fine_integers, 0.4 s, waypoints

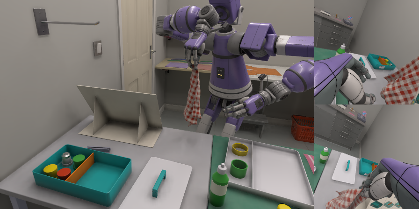R 476 115 1193, 0 0 -100, 100 10 0, 0, tips 15 42 125, 24 50 126, 3 45 124, -10 43 55. L 410 261 1022, 31 -81 -50, -93 -36 0, 36, tips 15 -21 124, 24 -72 126, 6 -73 125, -10 -40 66. Base. Camera 1186 630 1388, -64 -66 -40, -73 69 2
47609,11473,119312,21069,23249,-37,0,1530,4213,12474,2410,4971,12556,330,4484,12402,-993,4300,5544,40986,26087,102205,19085,-13164,11032,3632,1479,-2119,12422,2402,-7240,12562,618,-7263,12532,-973,-4010,6607,0,0,0

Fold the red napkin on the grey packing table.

47608,11473,119317,21071,23246,-35,0,1702,6117,11760,2076,3953,12150,467,3829,12077,-990,4263,5562,40985,26087,102204,19085,-13164,11031,3667,1491,-2063,12479,2379,-7323,12547,632,-7306,12590,-976,-4009,6617,18,-11,-1
